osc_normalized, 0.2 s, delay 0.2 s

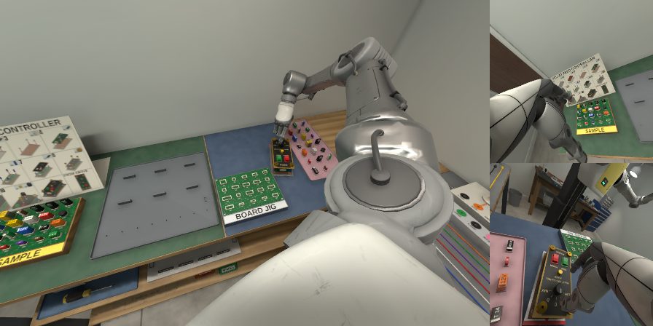R 495 -584 110, -2 4 -100, -47 88 4, 35, tips 13 15 134, 16 86 136, 7 47 80, -11 44 71. L 580 344 418, 0 0 -100, -100 0 0, 104, tips 9 10 133, 25 -112 135, 6 -113 135, -11 -113 131. Base. Head -39 48. Camera 117 -51 643, 51 -42 -75, -63 -77 0

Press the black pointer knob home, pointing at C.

[-0.032, 0.014, 0.165, 0.000, 0.000, 0.000, 0.33, 0.000, 0.000, 0.000, 0.000, 0.000, 0.000, 0.000, 0.000, 0.000, 0.000, 0.000, 0.000, -0.002, 0.002, 0.001, 0.000, 0.000, 0.000, -1.00, 0.000, 0.000, 0.000, 0.000, 0.000, 0.000, 0.000, 0.000, 0.000, 0.000, 0.000, 0.000, 0.000, 0.000, 0.000, 0.000, 0.000]
